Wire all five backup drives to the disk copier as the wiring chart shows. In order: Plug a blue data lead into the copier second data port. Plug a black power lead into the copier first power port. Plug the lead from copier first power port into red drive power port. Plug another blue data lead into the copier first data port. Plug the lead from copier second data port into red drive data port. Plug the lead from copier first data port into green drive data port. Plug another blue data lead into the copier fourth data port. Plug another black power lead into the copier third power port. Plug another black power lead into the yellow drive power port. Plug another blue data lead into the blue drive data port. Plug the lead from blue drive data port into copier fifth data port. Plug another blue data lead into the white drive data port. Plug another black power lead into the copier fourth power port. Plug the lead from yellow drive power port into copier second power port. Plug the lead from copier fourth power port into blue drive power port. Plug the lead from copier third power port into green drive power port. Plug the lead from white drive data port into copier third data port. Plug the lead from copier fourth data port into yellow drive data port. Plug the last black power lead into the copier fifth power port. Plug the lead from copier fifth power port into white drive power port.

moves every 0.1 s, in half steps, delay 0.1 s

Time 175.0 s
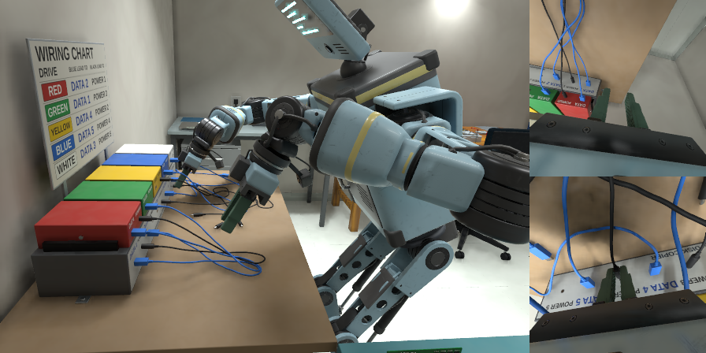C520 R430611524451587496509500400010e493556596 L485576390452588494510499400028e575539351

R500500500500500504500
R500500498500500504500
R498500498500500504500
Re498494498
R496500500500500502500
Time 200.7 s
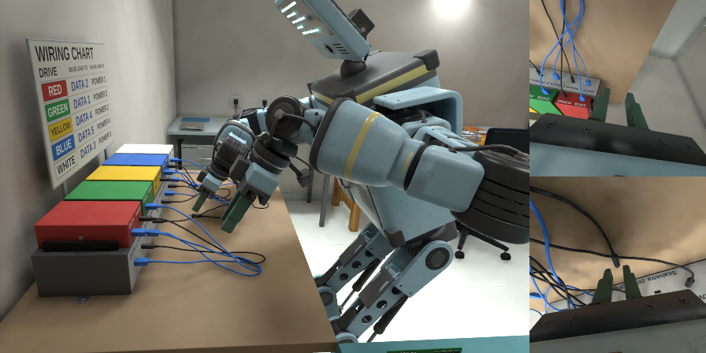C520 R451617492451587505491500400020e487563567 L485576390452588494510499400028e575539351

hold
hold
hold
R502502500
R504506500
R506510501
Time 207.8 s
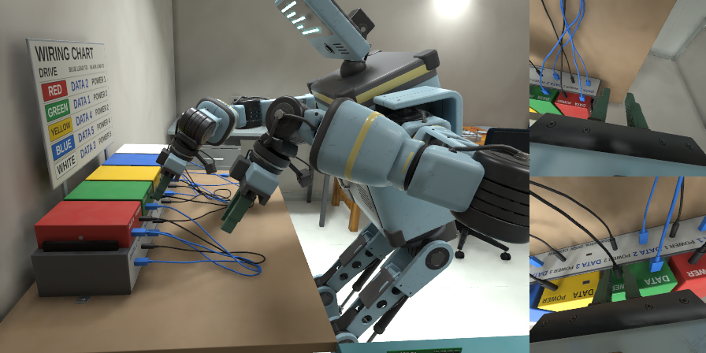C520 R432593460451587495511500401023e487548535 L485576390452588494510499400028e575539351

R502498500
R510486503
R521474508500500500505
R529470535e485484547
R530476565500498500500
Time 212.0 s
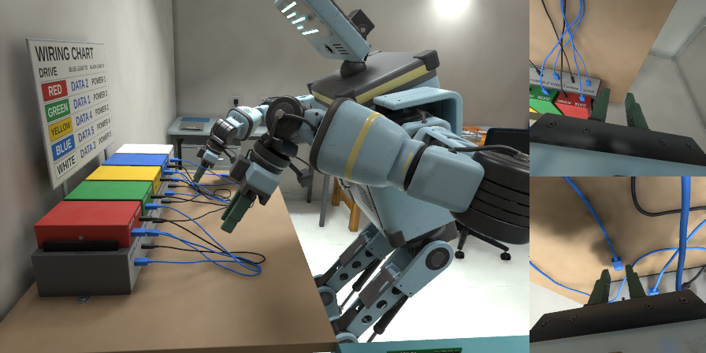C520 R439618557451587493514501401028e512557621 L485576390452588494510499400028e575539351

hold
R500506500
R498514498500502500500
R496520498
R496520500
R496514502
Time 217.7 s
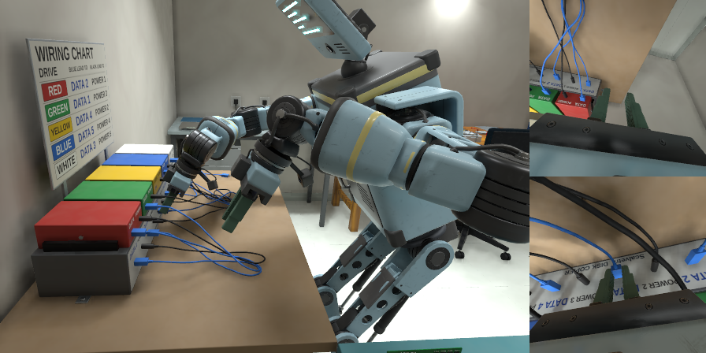C520 R431611476452587495510500400016e486559550 L486576390452587494510499400028e575539351

R476502500
R472502499
R470502499
R494504499500500500500
R494504499500500504500
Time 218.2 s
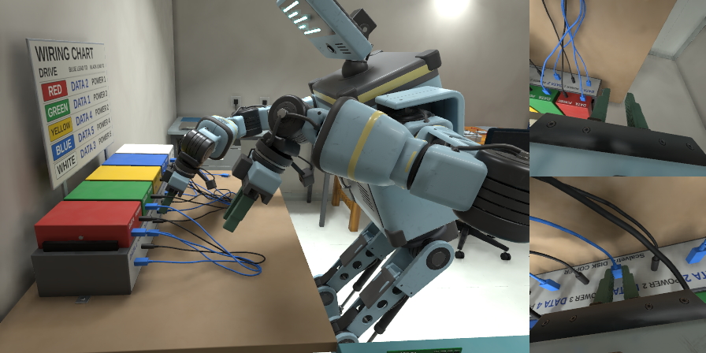C520 R431611476453588496509501400016e486559549 L486575390452587494510499400028e575539351

R494504499
hold
hold
hold
R498502502498500504500
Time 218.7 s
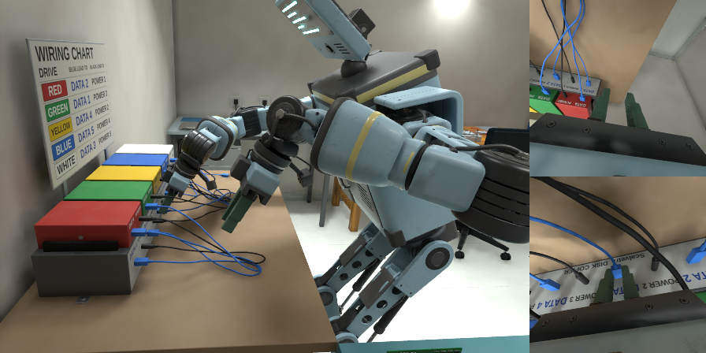C520 R431611476452588496509501400016e486559550 L486576390452588494510499400028e575539351

R502502502
hold
hold
R502500502502500498512
hold
hold
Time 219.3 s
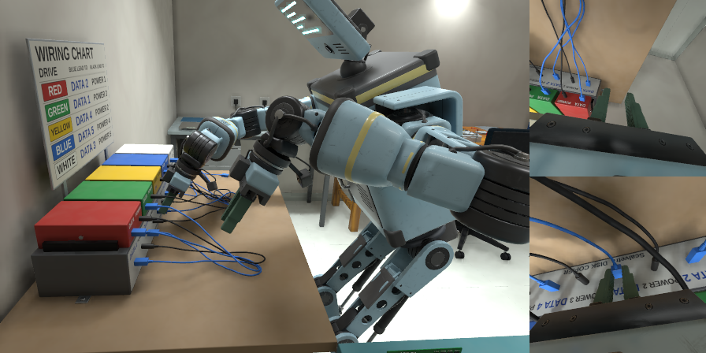C520 R431611476450587496509500400018e486559551 L485576390452588494510499400028e575539351

hold
R502498500
R512486501
R522468502
R525442509500494500500
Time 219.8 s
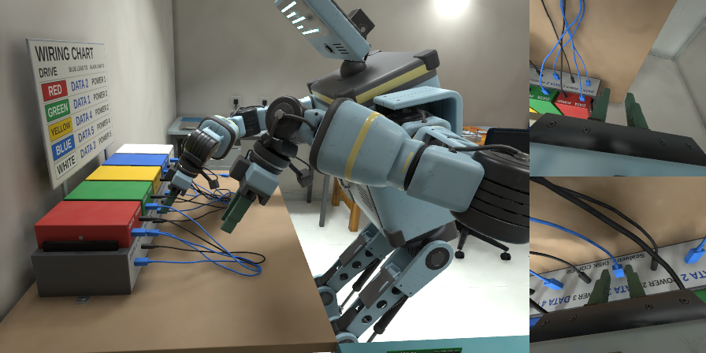C520 R433609476451587496509501400028e486559551 L485576390452588494510499400028e575539351

R522422518500488500500e490460539
R518418540500474500500e491458569
R516426558500458500500e497464594
R517450574502446500500e509478615
R518470584500436500500e521490627
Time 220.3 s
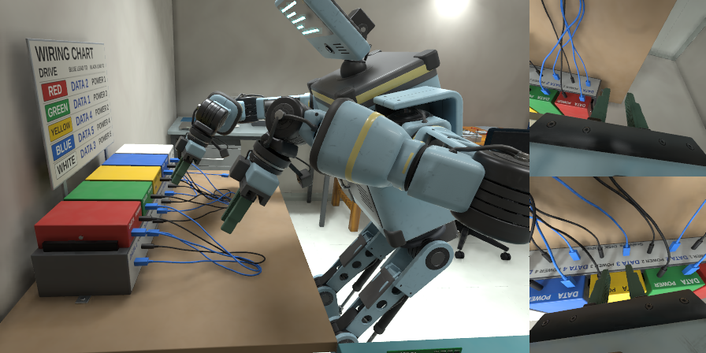C520 R438590486453587484533501406028e484550566 L485576390452588494510499400028e575539351

R519488590500432498500
R519498594500430498500
R519504592500430500500
R519508592500430500500
R519512592500430500500
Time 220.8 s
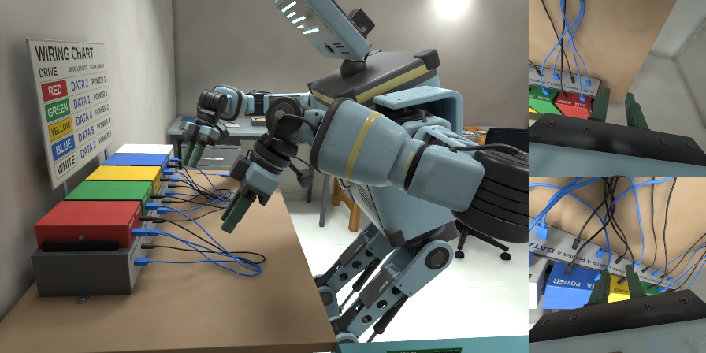C520 R443588510472587459583500444028e493550599 L485576390452588494510499400028e575539351

R519514592502430500500
R519514592502430500500
R519514590500430500500
R519518590500430500500
R519516592502430500500e511496513
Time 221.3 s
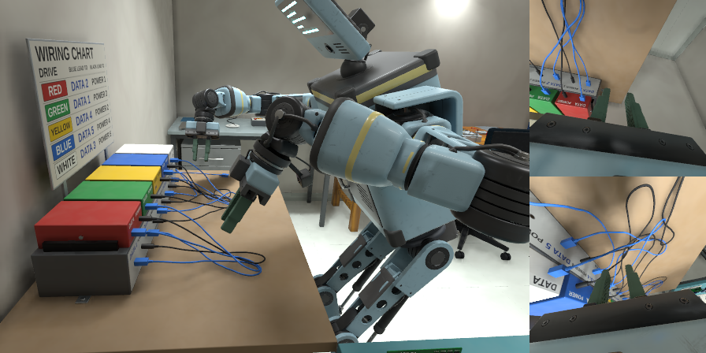C520 R448591533499587450600500499028e504552614 L485576390452588494510499400028e575539351

R519520592502430500500e503494506
R517522592500430500500
R517530590500432500500
R517532588502434500500
R517536588502434500500
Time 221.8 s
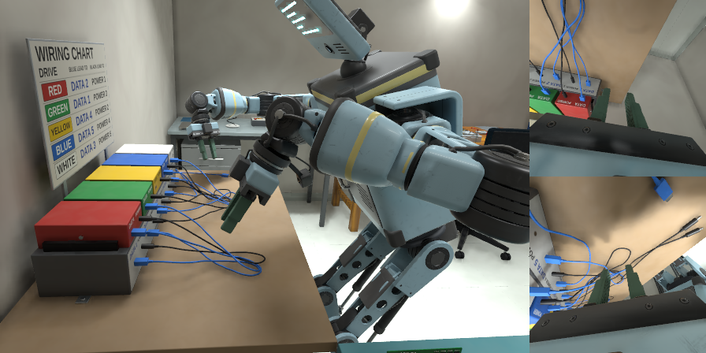C520 R453597561532586461577501564028e506553616 L485576390452588494510499400028e575539351

R517536588502434500500
R515536588502434500500e498498498
R518538584502436500500e498498500
R524546565500450500500e509506509
R530556541500466500500
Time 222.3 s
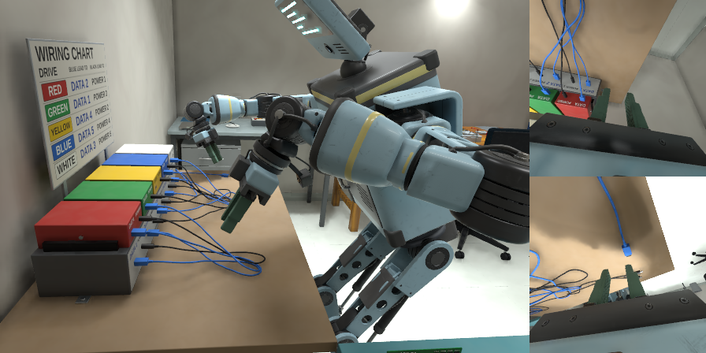C520 R459607584548586486527500596028e506553615 L485576390452588494510499400028e575539351

R526552519
R520538502500494502500
R512520497
R504506498500500500500
hold
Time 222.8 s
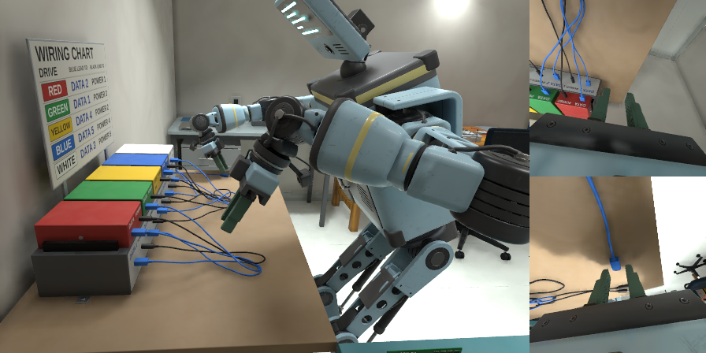C520 R464618587549587492516500599028e509557618 L485576390452588494510499400028e575539351

hold
hold
R496506498500506500500
R494512497502512498500
R498518498
R502518498
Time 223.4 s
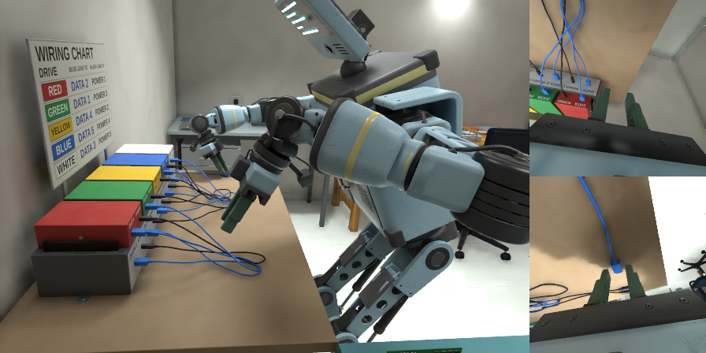C520 R463619587550586490521499598028e509558618 L485576390452588494510499400028e575539351

R502516498
R502510498500500500472
hold
hold
hold
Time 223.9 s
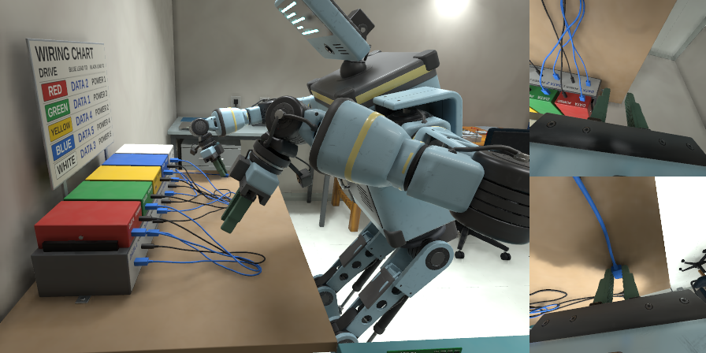C520 R464622587550586490522499598016e509559617 L485576390452588494510499400028e575539351

R498498502
R490482503
R480464504
R467444505500502502500
R462432500500506500500
R467434469500526500500
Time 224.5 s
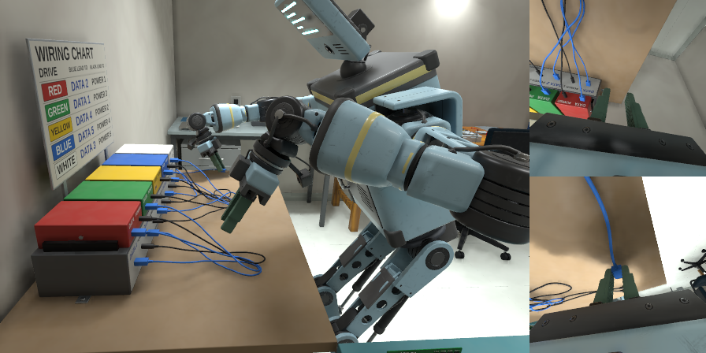C520 R460615588549586489522499598016e507557616 L485576390452588494510499400028e575539351

R476446435500548500500e491482493
R484454416500560500500e500486502
R489460410500564500500
R489464406500568500500
R489466406498570500500
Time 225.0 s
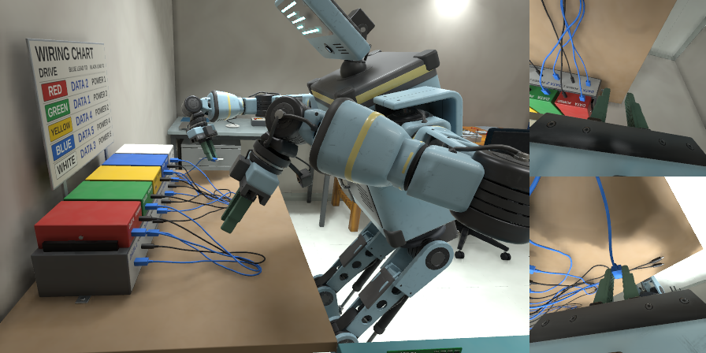C520 R454601573542587473556499583016e504552614 L485576390452588494510499400028e575539351

R487470404498570500500
R488474402500570500500e505494507
R488480402500572500500e500492502
R488482402498572500500e496494498
R486484402498572502500
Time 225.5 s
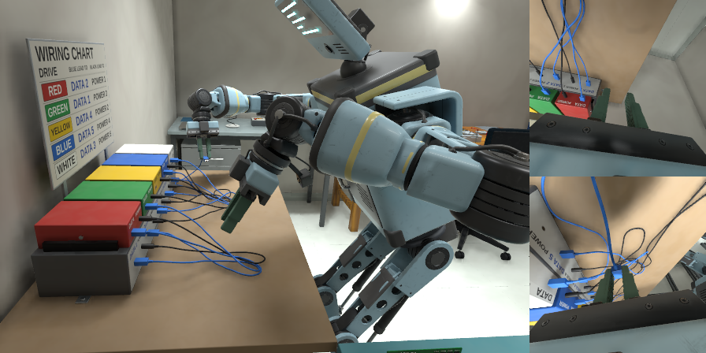C520 R450593545513587453597499526016e506552616 L485576390452588494510499400028e575539351

R486484402500572502500
R488488404500572500500
R487490406498570500500
R485492406498570500500e456510433
R485492406498570500500e452514417
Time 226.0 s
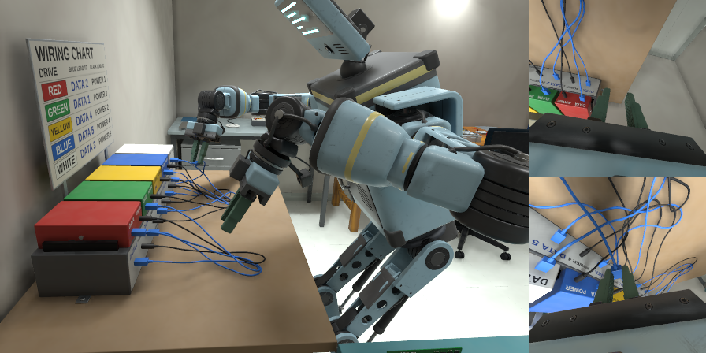C520 R446589519481587455592500461016e499551608 L485576390452588494510499400028e575539351

R485492406500572500500
R486494404500574500500
R486500404500574500500
R485510406500572500500
R482518416498564500500
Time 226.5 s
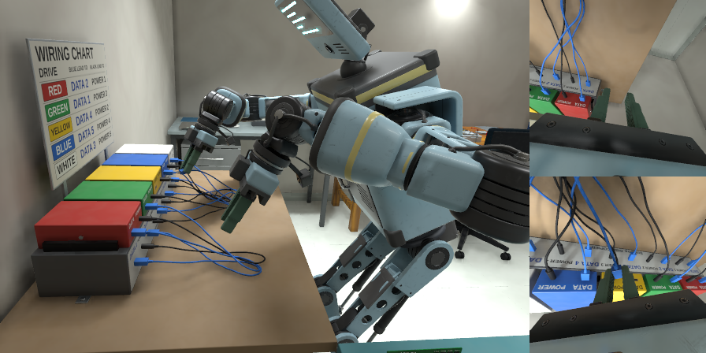C520 R442588492457587477548500412016e486552579 L485576390452588494510499400028e575539351

R479524430498552502500e493500387
R472522455500534500500
R466514477500516500500
R475506493
hold
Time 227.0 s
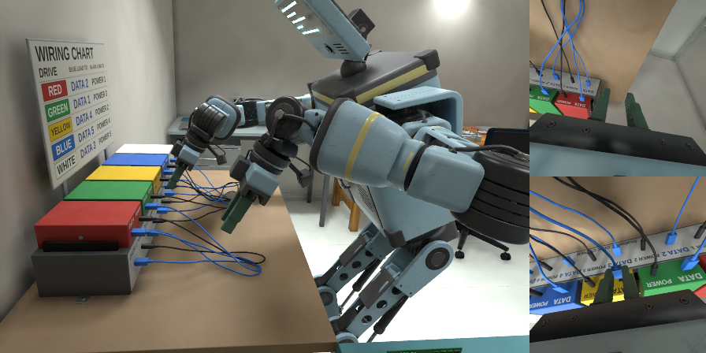C520 R436593476451587496509501400016e484552553 L485576390452588494510499400028e575539351

hold
hold
R500502500
hold
hold
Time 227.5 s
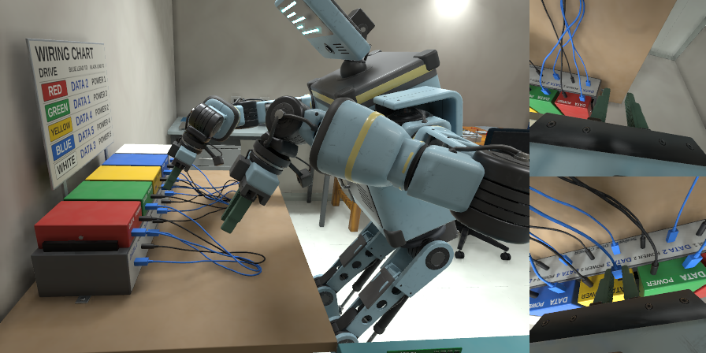C520 R435593476451587496509500400016e484552553 L485576390452588494510499400028e575539351

hold
R498500500
R494502499
R492502497
R490502497
R490500497
R490502499
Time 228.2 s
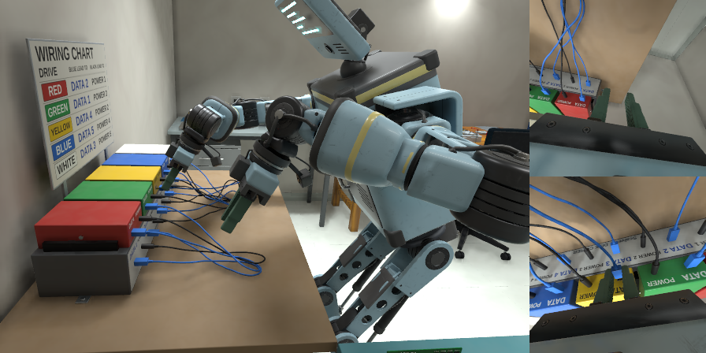C520 R433593476451587496509500400016e484552552 L485576390452588494510499400028e575539351

R486502499
R484502500
R480502500
R476502500
R474502499
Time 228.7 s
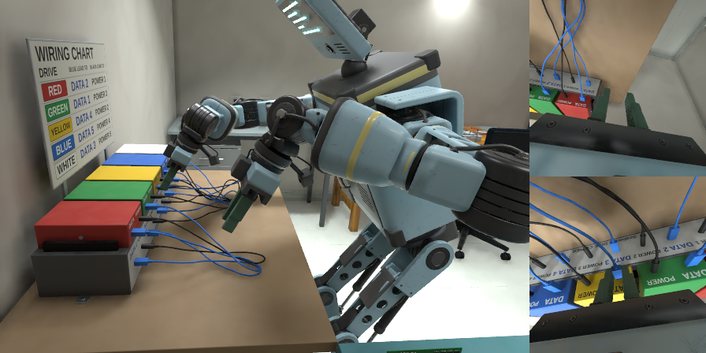C520 R432593476452588496510501400016e484552551 L486576390452587494510499400028e575539351

R472502499
R468502499
R468502499
R468502499
R496504500500500500500
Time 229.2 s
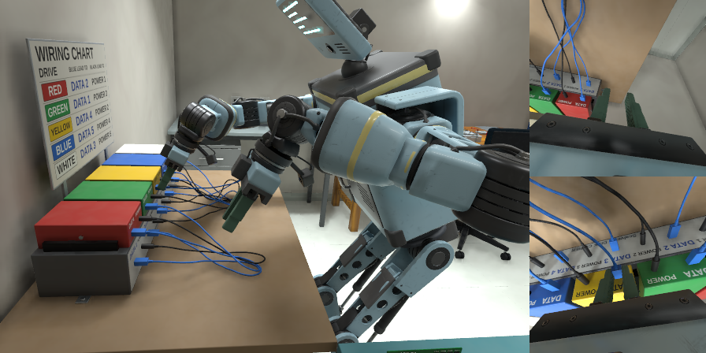C520 R431593475453588496509501400016e485552549 L486576390452587494510499400028e575539351

hold
hold
hold
hold
hold
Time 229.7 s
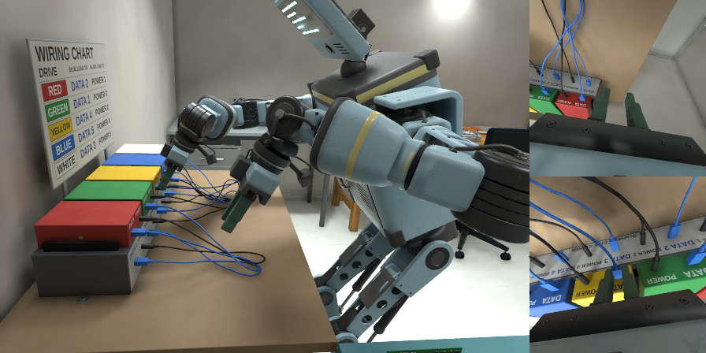C520 R431593475453588496509501400016e484552550 L485576390452588494510499400028e575539351

R498504498
R502504500
hold
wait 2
R504502500500500498512
hold
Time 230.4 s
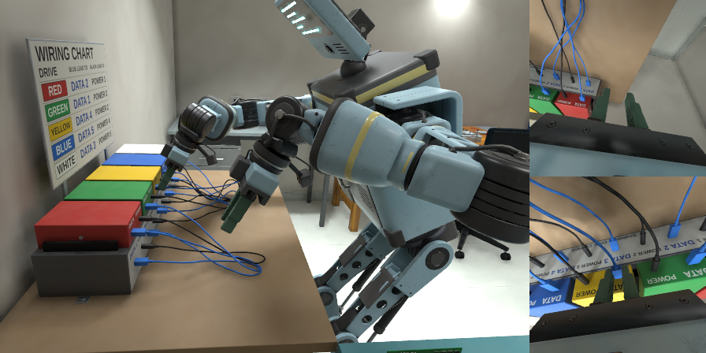C520 R431593475453588496509501400016e484552550 L485576390452588494510499400028e575539351

R502502500
R500500500
R506492501
R520478502500498500500
R534470518500484500500
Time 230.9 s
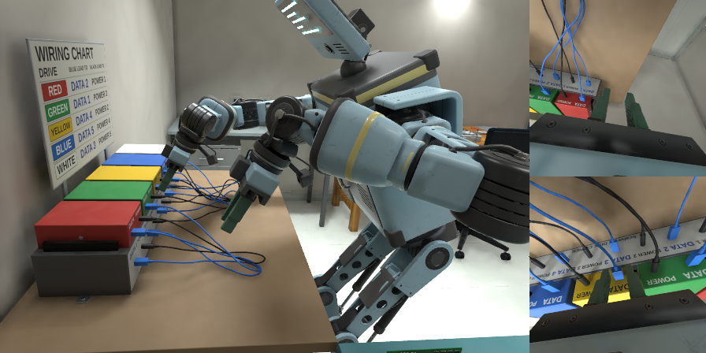C520 R432593475453588496510501400028e484552550 L485576390452588494510499400028e575539351

R546474541500458500500
R550486559500438500500e502502619
R547498569500426500500e513504630
R547504571500420500500
R547506571500418498500
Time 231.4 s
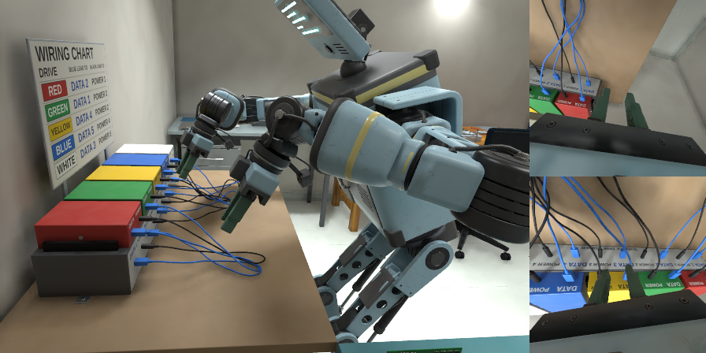C520 R443588487459588477549501413028e485552574 L485576390452588494510499400028e575539351

R549508571500418498500
R547510571500418500500
R547514571500420500500
R547516571500420498500
R547518573500420498500
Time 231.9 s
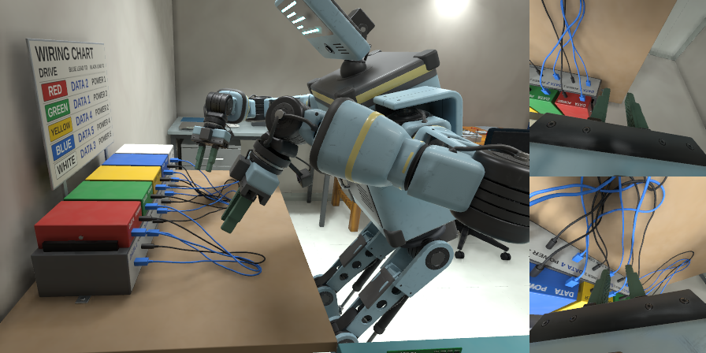C520 R456590506486588455596500470028e495555601 L485576390452588494510499400028e575539351

R545518573500420500500
R545518573500418500500e523500530
R545518571500418498500e516498522
R545518571500420500500
R545520573500420500500
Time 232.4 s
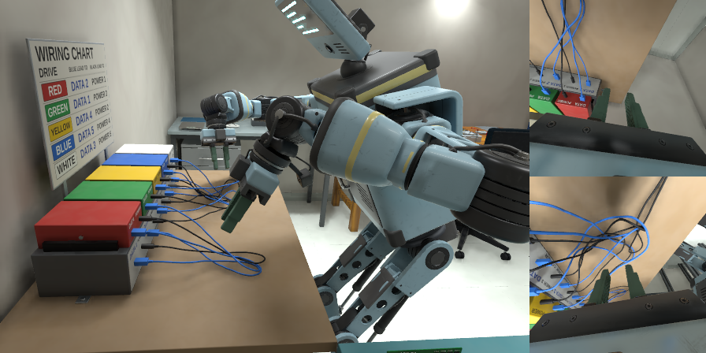C520 R469594526521588457590500544028e503556611 L485576390452588494510499400028e575539351

R545518573500420500500
R545518573500420498500
R543518573502420498500e507496509
R543518575502418500500e509490513
R543518573500420500500e508472517
